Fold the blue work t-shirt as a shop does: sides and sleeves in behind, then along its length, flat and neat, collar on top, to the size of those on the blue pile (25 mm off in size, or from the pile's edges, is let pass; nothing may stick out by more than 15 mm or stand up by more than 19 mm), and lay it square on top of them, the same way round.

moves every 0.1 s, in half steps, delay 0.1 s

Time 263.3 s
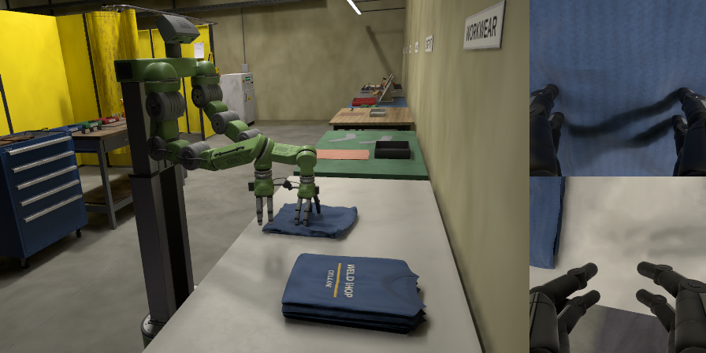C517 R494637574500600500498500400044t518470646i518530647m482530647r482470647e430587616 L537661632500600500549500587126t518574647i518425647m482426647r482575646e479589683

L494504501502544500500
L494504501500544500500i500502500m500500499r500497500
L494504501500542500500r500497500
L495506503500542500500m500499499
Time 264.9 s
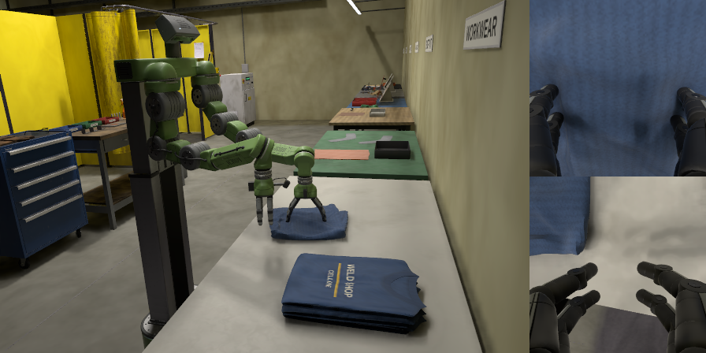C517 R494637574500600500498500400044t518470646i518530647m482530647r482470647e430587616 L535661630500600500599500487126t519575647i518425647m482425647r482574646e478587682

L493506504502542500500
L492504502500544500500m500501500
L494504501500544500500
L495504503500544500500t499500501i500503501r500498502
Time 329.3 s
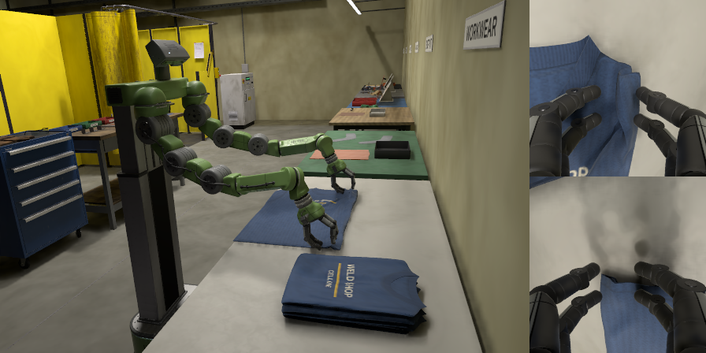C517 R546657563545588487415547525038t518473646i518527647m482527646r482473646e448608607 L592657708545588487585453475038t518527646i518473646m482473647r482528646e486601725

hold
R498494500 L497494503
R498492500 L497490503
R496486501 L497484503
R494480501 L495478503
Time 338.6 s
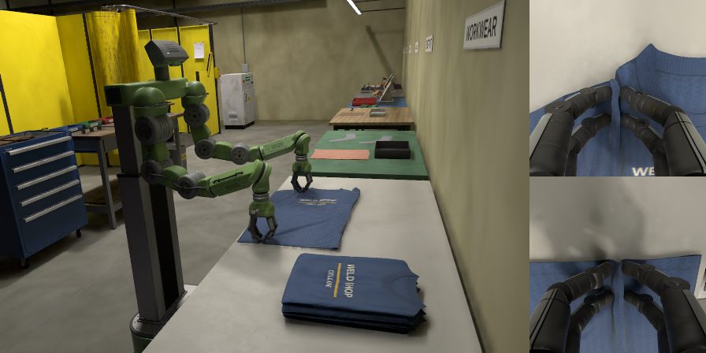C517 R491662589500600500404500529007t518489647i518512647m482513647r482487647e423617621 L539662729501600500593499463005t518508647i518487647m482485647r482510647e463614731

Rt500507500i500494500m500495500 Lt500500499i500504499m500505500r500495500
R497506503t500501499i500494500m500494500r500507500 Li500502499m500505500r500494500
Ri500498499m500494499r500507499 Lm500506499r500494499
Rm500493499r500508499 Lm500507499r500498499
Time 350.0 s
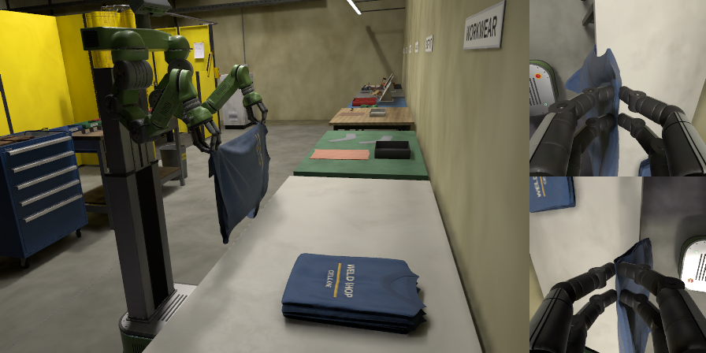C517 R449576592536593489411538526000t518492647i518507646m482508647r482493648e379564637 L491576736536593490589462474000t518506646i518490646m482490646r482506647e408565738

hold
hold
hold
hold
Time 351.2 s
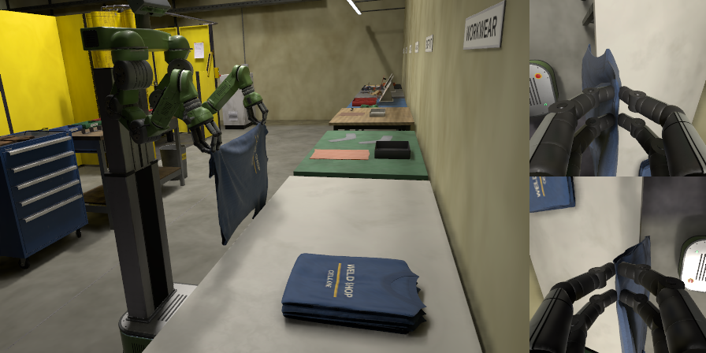C517 R450576592536593490411537526000t518492647i518507646m482508647r482493648e379564637 L492576736536593490589463474000t518506646i518490646m482490646r482506647e408565738

hold
hold
hold
hold
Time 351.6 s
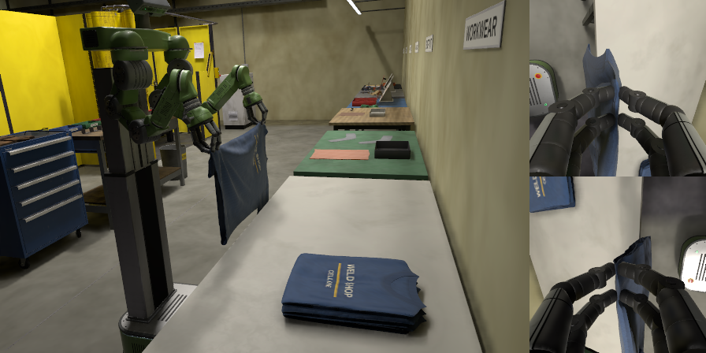C517 R450576592536593490411537526000t518492647i518507646m482508647r482493648e379564637 L492576736536593490589463474000t518506646i518490646m482490646r482506647e408565738

hold
hold
hold
hold
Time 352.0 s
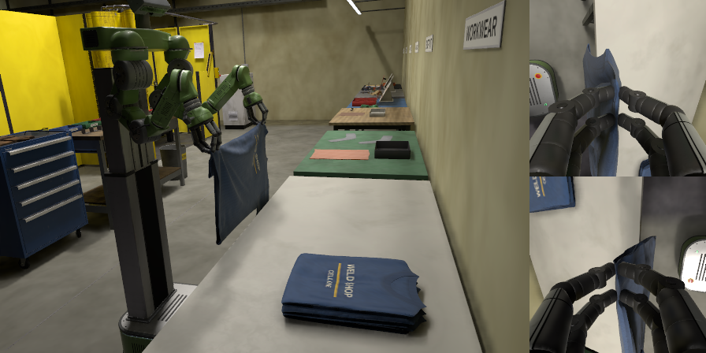C517 R450576592536593490411537526000t518492647i518507646m482508647r482493648e379564637 L492576736536593490589463474000t518506646i518490646m482490646r482506647e408565738

hold
hold
hold
hold
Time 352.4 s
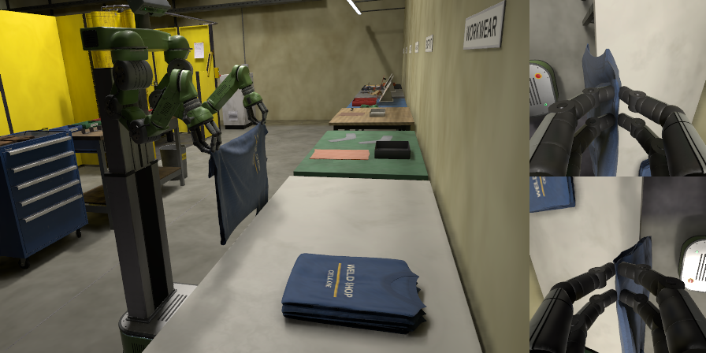C517 R450576592536593490411537526000t518492647i518507646m482508647r482493648e379564637 L492576736536593490589463474000t518506646i518490646m482490646r482506647e408565738

hold
hold
hold
hold
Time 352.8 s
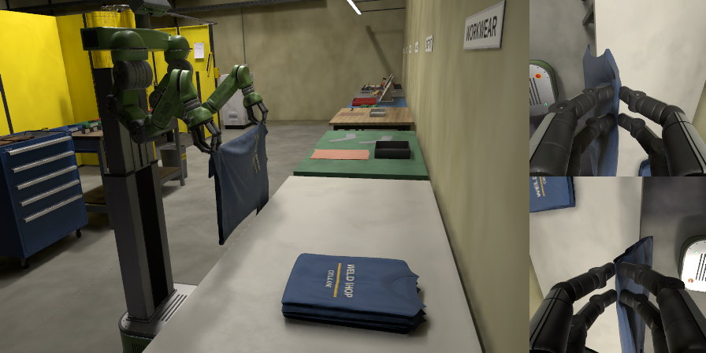C517 R450576592536593490411537526000t518492647i518507646m482508647r482493648e379564637 L492576736536593490589463474000t518506646i518490646m482490646r482506647e408565738

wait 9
R498500500 L498500500
R498506500e500508500 L498508500e500508500
R496518501e500518500 L496518501e500518500
R496528501e500530500 L496528501e500530500
R498538500e500538500 L498536502e500538500
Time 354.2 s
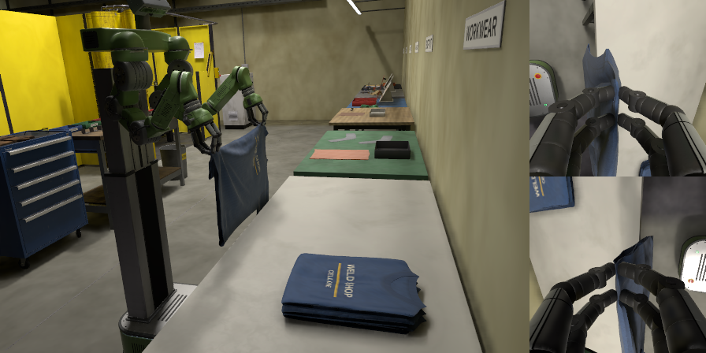C517 R450578592536593490411537526000t518492647i518507646m482508647r482493648e379566637 L492578736536593490589463474000t518506646i518490646m482490646r482506647e408567738

R498546500e500546500 L498546500e500546500
R498552500e498550500 L498552500e498550500
R498548500e500550500 L498550500e498550500
R496546501e500548500 L497546503e500548500
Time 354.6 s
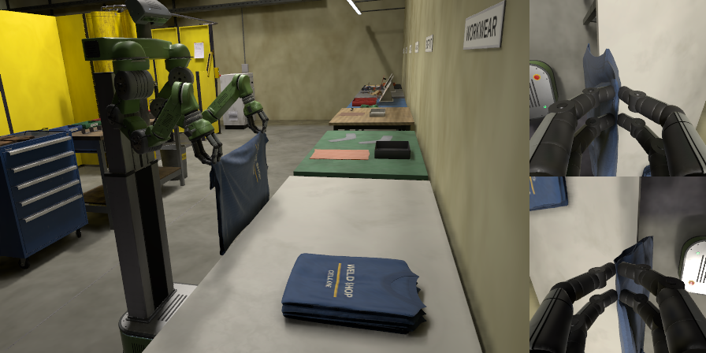C517 R450588592536593490411537526000t518492647i518507646m482508647r482493648e379576637 L492588736536593490589463474000t518506646i518490646m482490646r482506647e408576738

R496546501e500548500 L496546501e500548500
R496546501e500546500 L498544500e500546500
R498542500e500544500 L498542500e500544500
R498540500e500542500 L498540500e500542500
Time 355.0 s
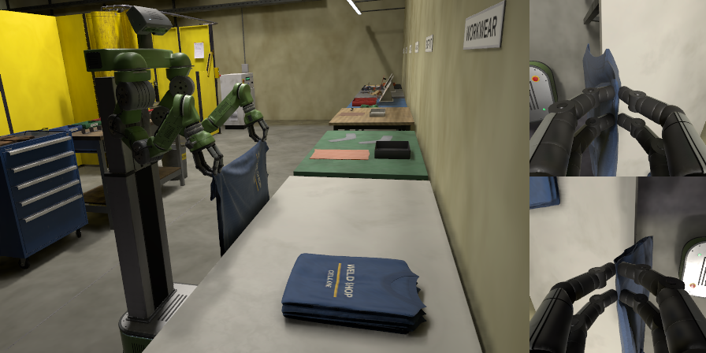C517 R450599592536593490411537526000t518492647i518507646m482508647r482493648e379586637 L492599736536593490589463474000t518506646i518490646m482490646r482506647e408586738

R498540500e500542500 L496542501e500542500
R498538500e500540500 L498540500e500542500
R498540500e500542500 L498540500e500542500
R496542501e500544500 L498540500e500542500
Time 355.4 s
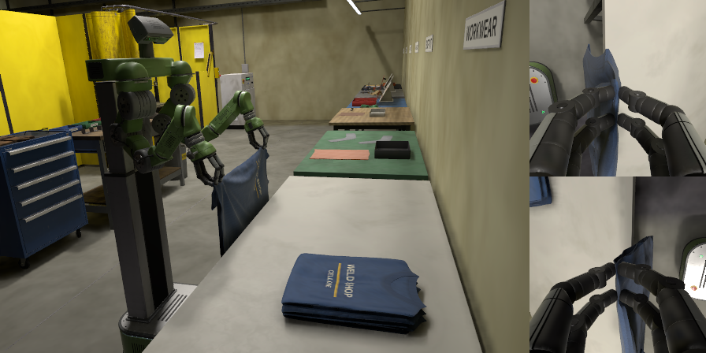C517 R450607592536593490411537526000t518492647i518507646m482508647r482493648e379595637 L492608736536593490589463474000t518506646i518490646m482490646r482506647e408595738

R496542501e500544500 L496542501e500544500
R498540500e500542500 L497540503e500542500
R498538500e500540500 L498538502e500540500
R498538500e500540500 L498538500e500540500
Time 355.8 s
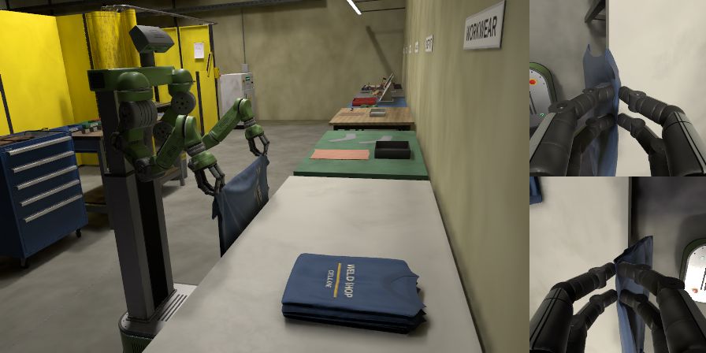C517 R450617592536593490411537526000t518492647i518507646m482508647r482493648e379604637 L492617736536593490589463474000t518506646i518490646m482490646r482506647e408605738

R498538500e500540500 L498538500e500540500
R498540500e500540500 L498538500e500540500
R498538500e500540500 L498536500e500538500
R496534501e500538500 L498534500e500538500
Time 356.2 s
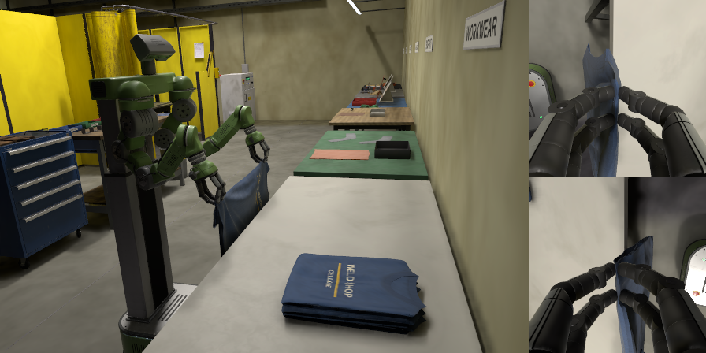C517 R450625592536593490411537526000t518492647i518507646m482508647r482493648e379612637 L492625736536593490589463474000t518506646i518490646m482490646r482506647e408613738

R496526501e502532498 L498528500e504534501
R498516500e503522497 L498518500e504524501
R498506500
R498500500
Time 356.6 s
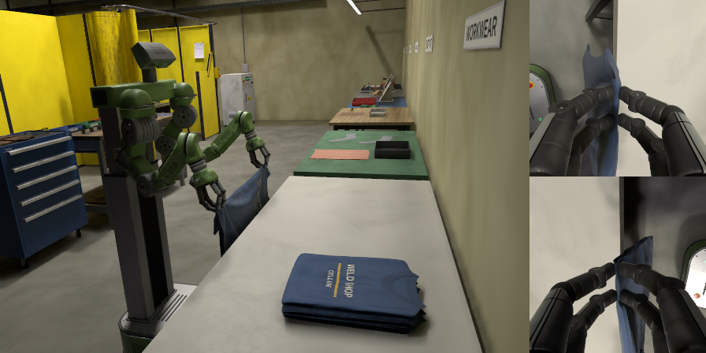C517 R450631592536593490411537526000t518492647i518507646m482508647r482493648e379619637 L492631736536593490589463474000t518506646i518490646m482490646r482506647e409620738

hold
hold
R498500500
hold
Re502504498
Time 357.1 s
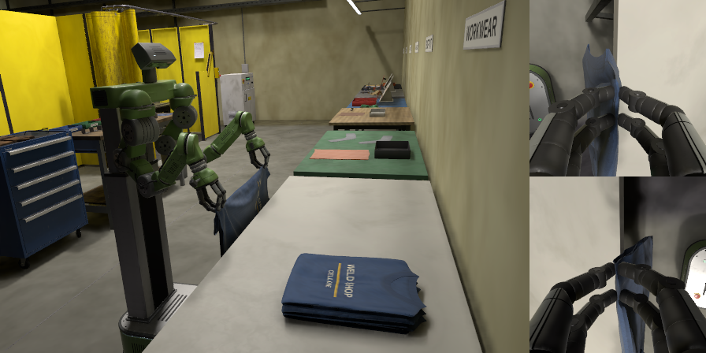C517 R450631592536593490411537526000t518492647i518507646m482508647r482493648e379619637 L492631736536593490589463474000t518506646i518490646m482490646r482506647e409620738

hold
hold
hold
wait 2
B509500500
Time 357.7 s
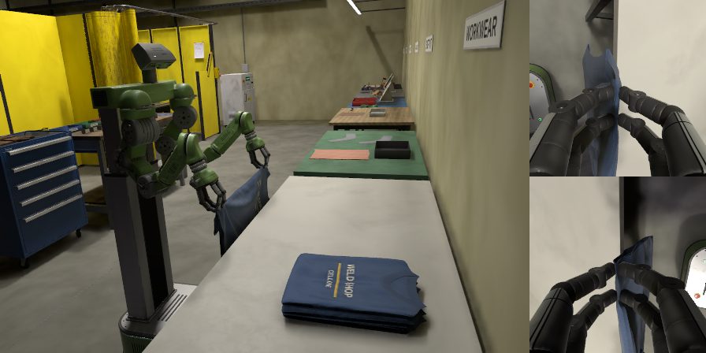C517 R450631592536593490411537526000t518492647i518507646m482508647r482493648e379620636 L492631736536593490589463474000t518506646i518490646m482490646r482506647e409620738

B522500500
B537500500
L512506497 B546500500
B550500500
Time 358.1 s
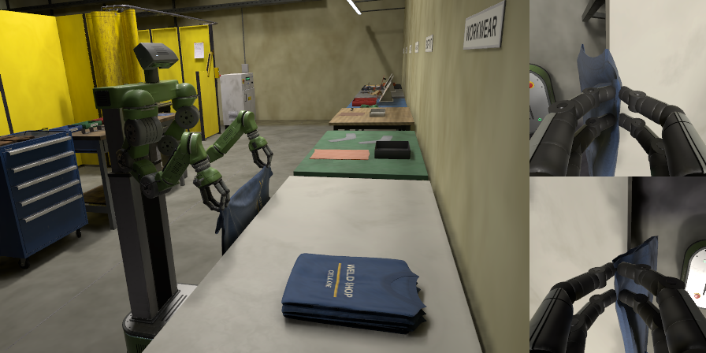C517 R456630591537592489411538526000t518492647i518507646m482508647r482493648e387620634 L498631734537592489589462474000t518506646i518490646m482490646r482506647e416620736

B547500500
B539500500
B526500500
hold
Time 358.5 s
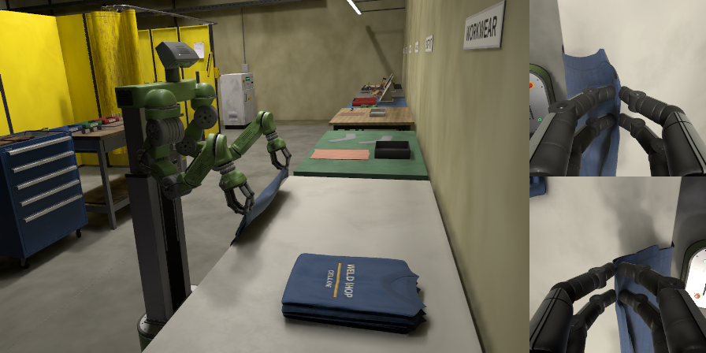C517 R478632585535593490411537526000t518492647i518507646m482508647r482493648e406620629 L520632728535593490589463474000t518506646i518490646m482490646r482506647e435620730

hold
hold
hold
hold
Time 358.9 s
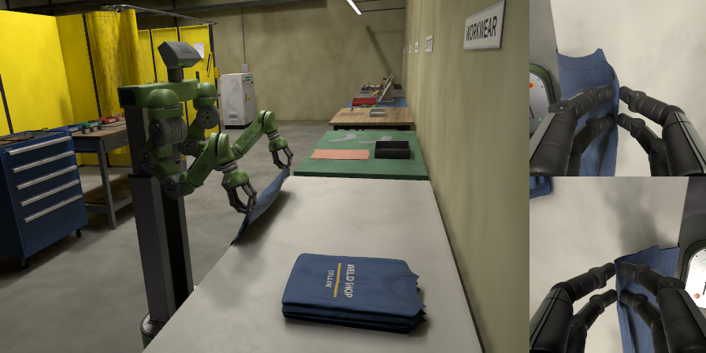C517 R478631584536593489411538526000t518492647i518507646m482508647r482493648e408620629 L520631728536593490589462474000t518506646i518490646m482490646r482506647e437620730

hold
hold
hold
hold
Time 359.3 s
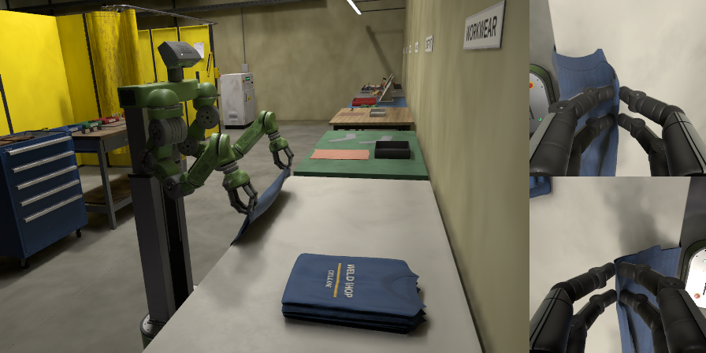C517 R480632584536593490411537526000t518492647i518507646m482508647r482493648e409620628 L522632728536593490589463474000t518506646i518490646m482490646r482506647e438620730

R498496500 L498496500
R504498499 L504498499
R508496498 L510496498
R512492497500500498500 L512492497500500498500
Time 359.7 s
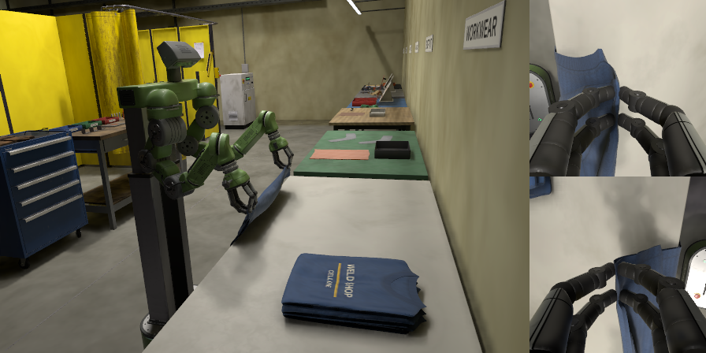C517 R480631584536593490411537526000t518492647i518507646m482508647r482493648e409620628 L521631728536593490589463474000t518506646i518490646m482490646r482506647e438620730

R515490495499500496500 L513488495499500496500
R517488494499500496500 L517488494499500496500
R523486493499500496500 L523486493499500496500
R527482492499500496500 L527484492499500496500
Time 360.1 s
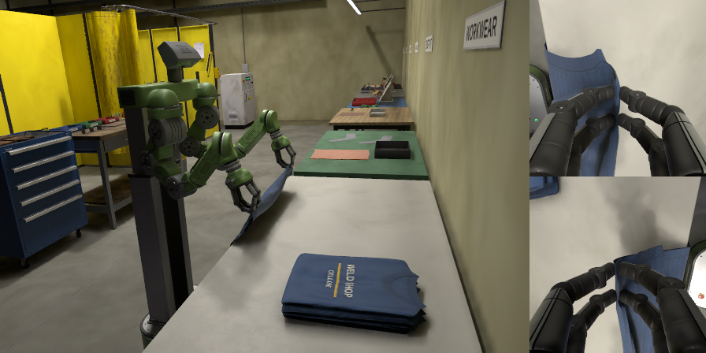C517 R483630583537592489412539526000t518492647i518507646m482508647r482493648e411619626 L525629727537592489588461474000t518506646i518490646m482490646r482506647e441619730

R531482491499500494500 L531482491499500494500
R535480490497500495500 L535480490497500495500
R539478489497500495500 L537478490497500495500
R541476489499500494500 L541476489499500494500
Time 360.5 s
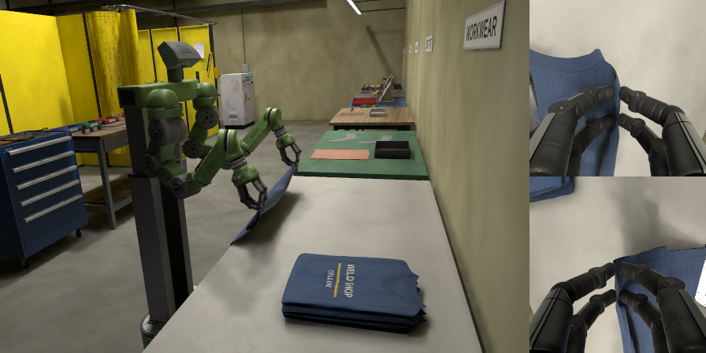C517 R490626581540591488413542526000t518492647i518507646m482508647r482493648e417618623 L532626725540591488587458474000t518506646i518490646m482490646r482506647e448618730

R544474486498500492500 L545474488498500492500
R546474486498500492500 L548474485498500492500
R550472485498500492500 L550472485498498492500
R552472485498500492500 L552472485498500492500
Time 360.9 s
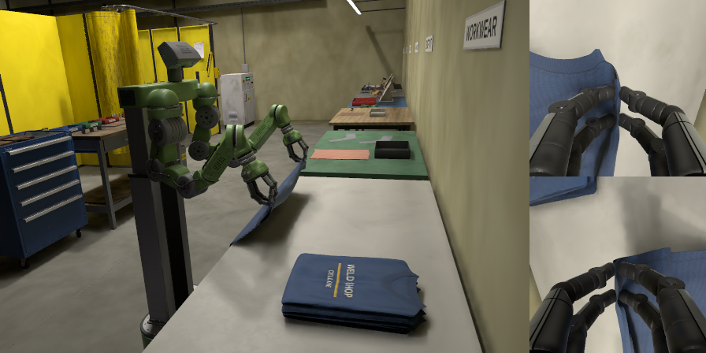C517 R500621578543589487414545525000t518492647i518507646m482508647r482493648e425616618 L542621722544589487585455475000t518506646i518490646m482490646r482506647e457616729

R554470484496500491500 L554470484496500491500
R556470484496500491500 L556470484496500491500
R558468483498500490500 L556468486498500490500
R558468483498500490500i500466479 L558466485498500490500
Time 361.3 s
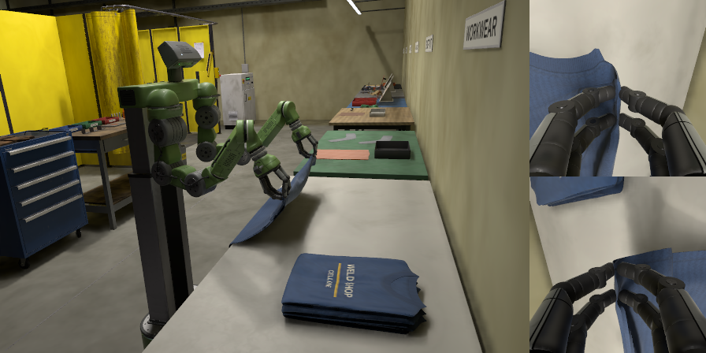C517 R512615575548587486417550524000t518492647i518507646m482508647r482493648e434613614 L554615718548587486583450476000t518506646i518490646m482490646r482506647e467613728

R560468483498500490500 L560468483498500490500
R560468483498500490500 L560468483498500490500
R560468483496500491500 L560468483498500490500
R560468483496500491500 L560468483498500490500
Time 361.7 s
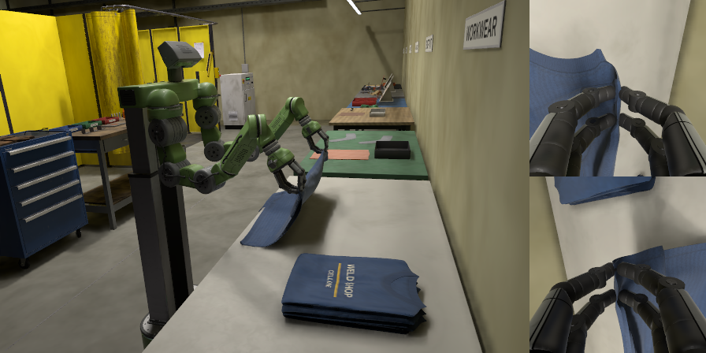C517 R525609571553584485420555524000t518492647i518507646m482508647r482493648e443609609 L567609714553584485580445476000t518506646i518490646m482490646r482506647e477608727

R560470483498500490500 L560470483498500490500
R560472483498500490500 L560472483496500491500
R560474483498500490500 L560474483496500491500
R558474483498500490500 L560474483498500490500
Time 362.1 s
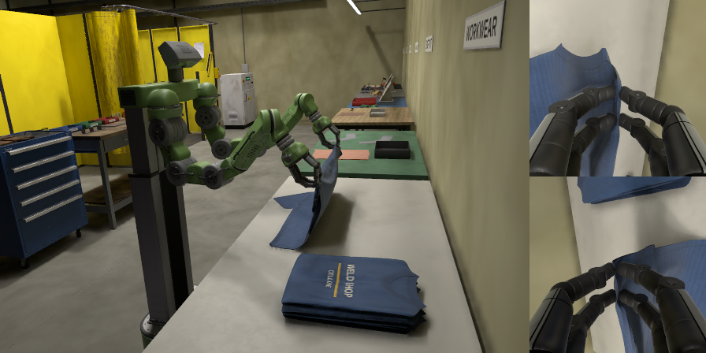C517 R539603567557580484423560522000t518492647i518507646m482508647r482493648e452603606 L581603710557580483577440477000t518506646i518490646m482490646r482506647e486603725

R556476484498500490500 L558476483498500490500
R556478484496500493500 L556478484498498492500
R554480484496502493500 L552480486498498492500
R552482486498502492500 L550480487498500492500
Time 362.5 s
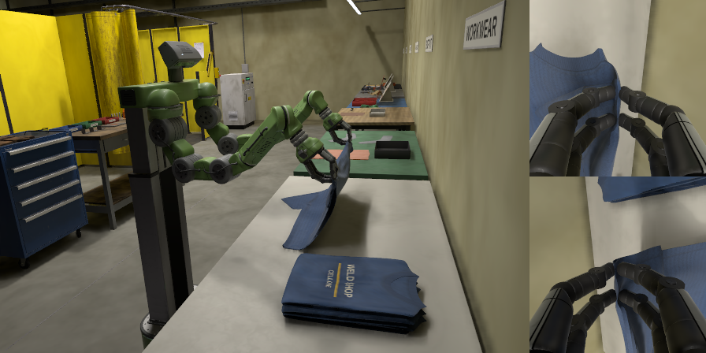C517 R552598563561577483426564521000t518492647i518507646m482508647r482493648e459597603 L594598706561577482574436479000t518506646i518490646m482490646r482506647e494596723

R548484485498500492500 L548484487498500492500
R544482486496500493500 L546484488498500492500
R540484487 L543486489499500494500
R538488488499500494500 L537486490499500494500
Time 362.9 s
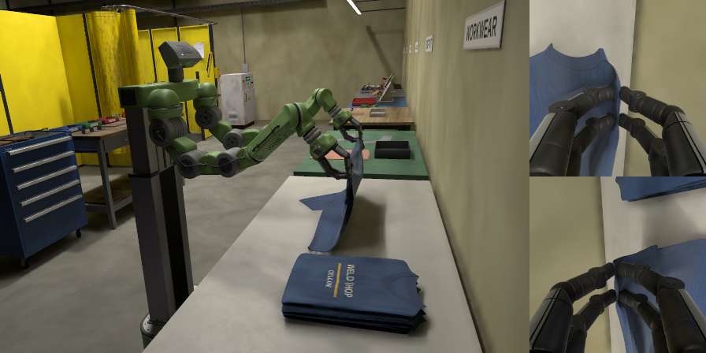C517 R563595560564574481429567521000t518492647i518507646m482508647r482493648e465591601 L605595703564574482571433479000t518507646i518490646m482490646r482506647e500590722

R535488490499500494500 L533488491499500494500
R529490492499500494500 L531490491499500494500
R525490492 L527490492
R521492493499500496500 L521492493499500496500
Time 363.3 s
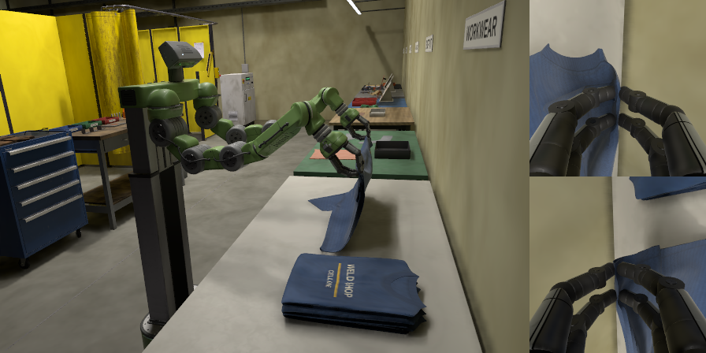C517 R572592557566572481431569520000t518492647i518507646m482508647r482493648e469585600 L613592701567572481569431480000t518507646i518490646m482490646r482506647e504584721

R518492496 L515492495
R512494497499500496500 L512494497
R508496498 L508494500500500498500
R504496499 L504498501
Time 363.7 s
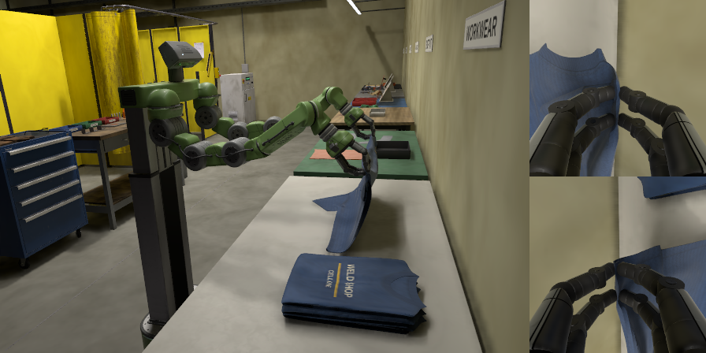C517 R576591556568571481432570520000t518492647i518507646m482508647r482493648e471582599 L618591699568571481568430480000t518507646i518490646m482490646r482506647e506580720

hold
R496496501 L496496501
hold
hold
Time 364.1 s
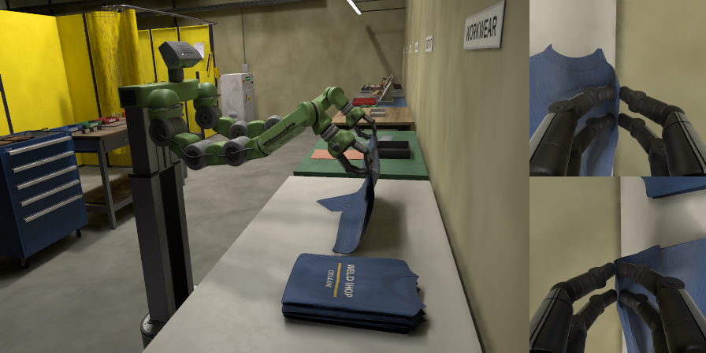C517 R577591556568571481432571520000t518492647i518507646m482508647r482493648e472581599 L619591699568571481568429480000t518507646i518490646m482490646r482506647e506579720

hold
hold
hold
hold
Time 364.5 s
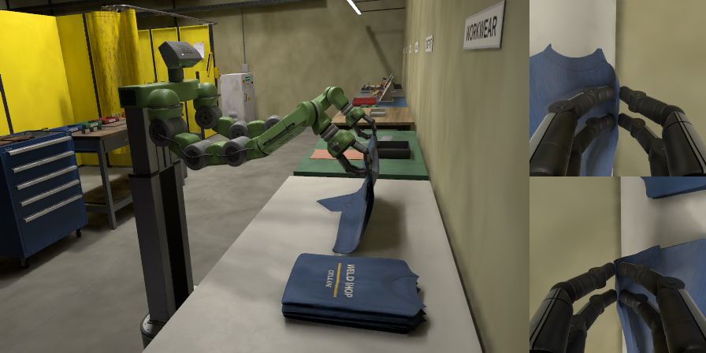C517 R577591556568571480432571520000t518492647i518507646m482508647r482493648e472581599 L619591699568571481568429480000t518507646i518490646m482490646r482506647e506579720

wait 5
R494500501 L496502501
R492504502 L494506501
R492510502 L490512502
R490518502 L487516505
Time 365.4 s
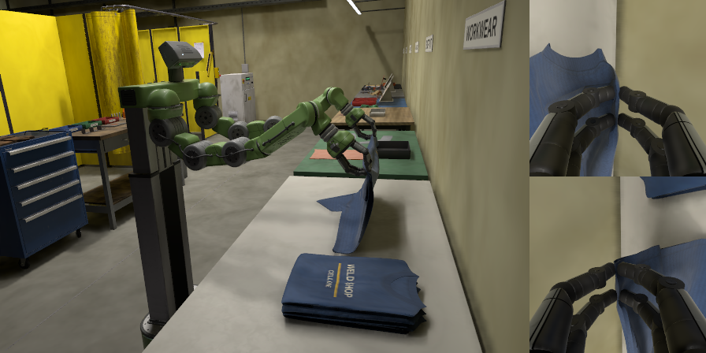C517 R577592556568570480432571520000t518492647i518507646m482508647r482493648e471582599 L619592699568571481568429480000t518507646i518490646m482490646r482506647e506580720

R487522505498500500500 L483524506498500500500
R483526506 L481526506
R481526506 L477528507
R479526505 L475526508
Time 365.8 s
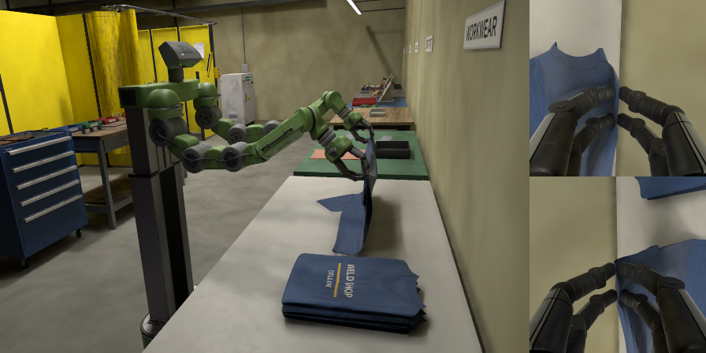C517 R575596556568571480432571519000t518492647i518507646m482508647r482493648e470587600 L616597700568571480568429481000t518507646i518490646m482490646r482506647e504586721

R475524508 L473524506
R473522508 L473524506
R475518508 L475520508
R477514505 L479514507
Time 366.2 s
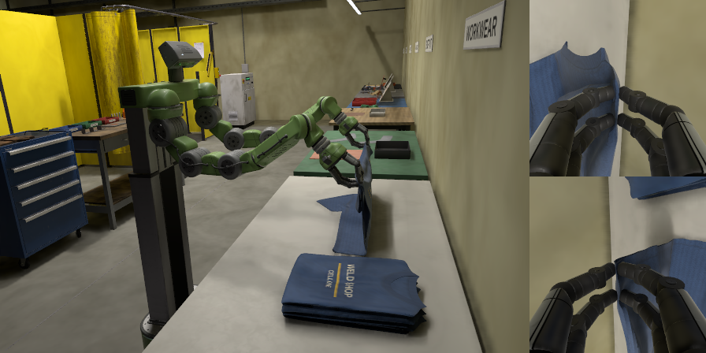C517 R570602558568570480432571519000t518492647i518507646m482508647r482493648e466594601 L611602701568571480568429481000t518507646i518490646m482490646r482506647e500594721

R482510504 L485508505
R488506503 L488506503
hold
R496498501
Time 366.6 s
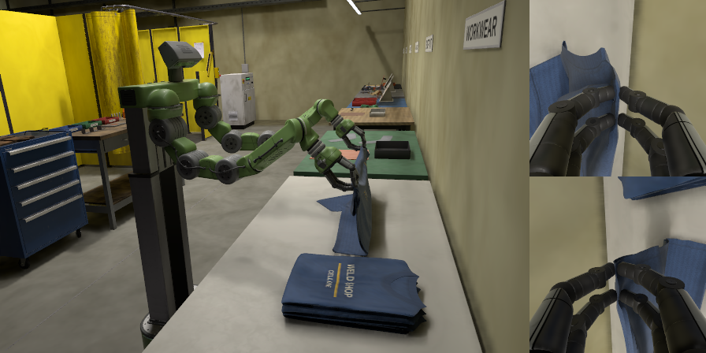C517 R567605559568570480432571519000t518492647i518507646m482508647r482493648e464598602 L608605702568571480568429481000t518507646i518490646m482490646r482506647e498598722

hold
hold
hold
hold
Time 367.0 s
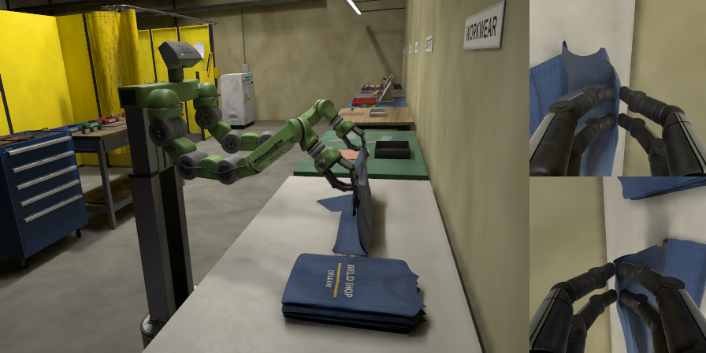C517 R567605559568571480432571519000t518492647i518507646m482508647r482493648e464598602 L608605702568571480568429481000t518507646i518490646m482490646r482506647e498598722

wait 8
R494500501 L495500503
R490502502 L491502504
R485504505 L483504506
R479506507502500500500 L477506507
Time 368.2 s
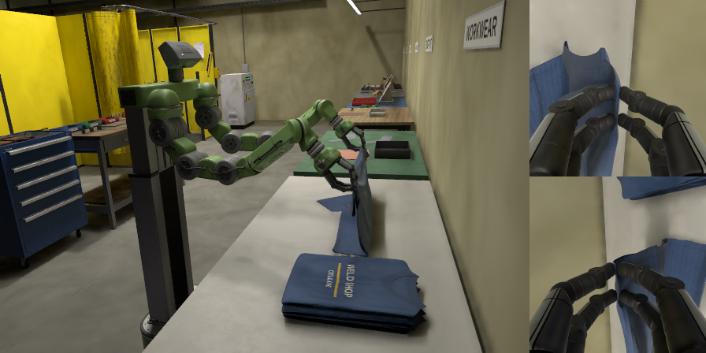C517 R566605559568571480432571519000t518492647i518507646m482508647r482493648e463599602 L607605703568571480568429481000t518507646i518490646m482490646r482506647e497599722

R473512508 L473512508
R469514509 L471514508502500498500
R469518509 L469518509
R469520509 L467518509500500500500
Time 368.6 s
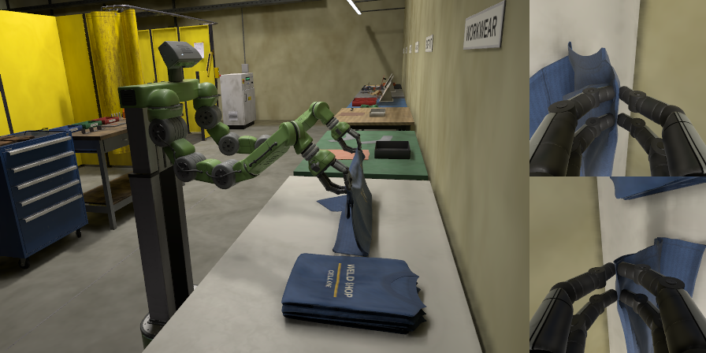C517 R561608560568571480432571520000t518492647i518507646m482508647r482493648e460604603 L602608704568570480568429480000t518507646i518490646m482490646r482506647e493604723

R469522509 L470522511
R473522508 L474522510
R477518507 L477520507
R481516506 L481516506
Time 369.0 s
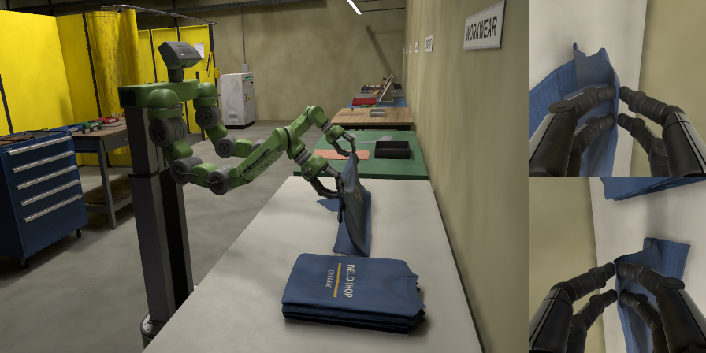C517 R555612562568571480432571520000t518492647i518507646m482508647r482493648e455610605 L596613706568570480567429480000t518507646i518490646m482490646r482506647e488610724

R485514505 L485512505
R490508502 L490506502
R494502501 L494504501
hold
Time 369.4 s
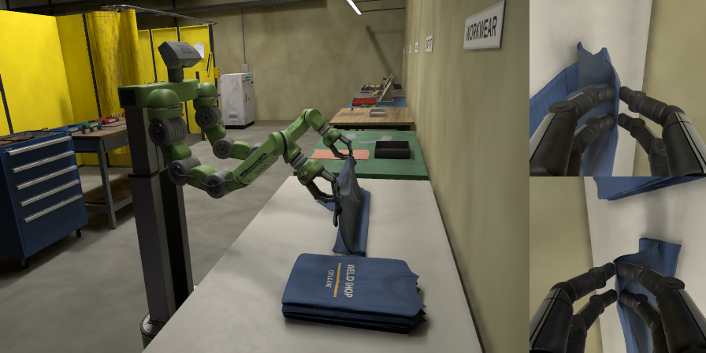C517 R552616563568571480432571520000t518492647i518507646m482508647r482493648e452613606 L593615707568570480568429480000t518507646i518490646m482490646r482506647e486613724

hold
hold
hold
hold
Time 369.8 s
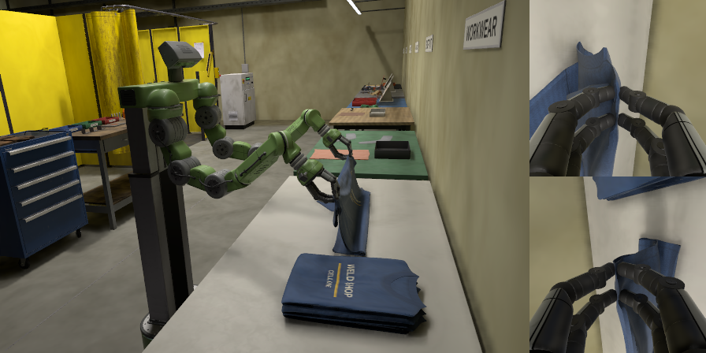C517 R552616563568571481432571520000t518492647i518507646m482508647r482493648e452613606 L593616707568570480568429480000t518507646i518490646m482490646r482506647e486613724

hold
hold
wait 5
R494500501 L494500501
R490504502 L488504503
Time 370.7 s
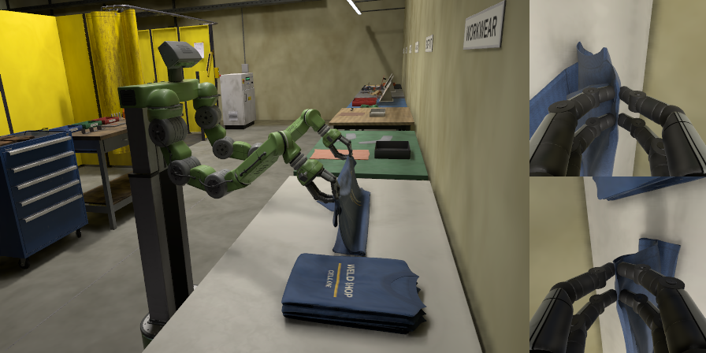C517 R552616563568571481432571520000t518492647i518507646m482508647r482493648e452613606 L593616707568570480568429480000t518507646i518490646m482490646r482506647e486613724

R485510505500502500500 L481508506
R479514507 L473514508
R473518508 L467520509
R469524509 L463524510
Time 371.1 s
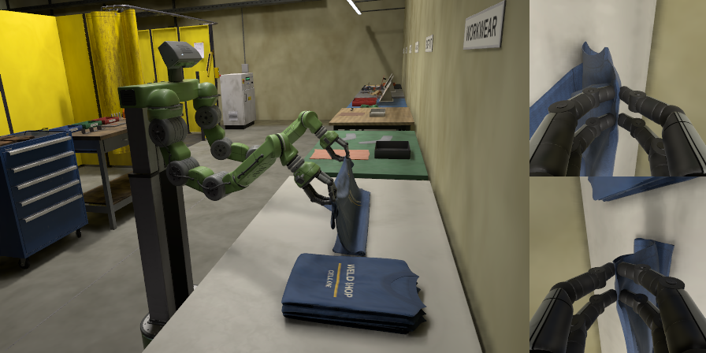C517 R549618564568571480432571520000t518492647i518507646m482508647r482493648e450615607 L589619708568570480568429480000t518507646i518490646m482490646r482506647e483616725

R465530510 L459528511
R463532510 L459530511
R465532510 L464532512
R467530509 L466532512
